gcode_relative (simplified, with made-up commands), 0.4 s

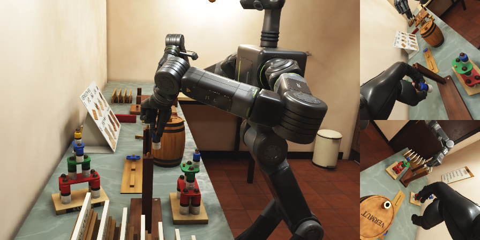R 359 -139 342, 34 12 -93, -3 99 11, 39, tips 15 20 124, 24 73 126, 6 74 126, -10 40 66, -21 39 60. L 405 306 289, 14 -3 -99, -16 99 -5, 16, tips 15 -31 124, 23 -62 125, 7 -61 125, -10 -43 56, -22 -41 51. Base. Camera 447 1211 602, -11 -95 -28, -99 10 5

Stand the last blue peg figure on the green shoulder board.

T1 G91 G1 X-0.3 Y0.1 Z0.1 A0.0 B0.0 C0.0 S39.1
T2 G91 G1 X-55.5 Y-39.3 Z-25.8 A0.4 B-2.2 C-16.3 S1.0
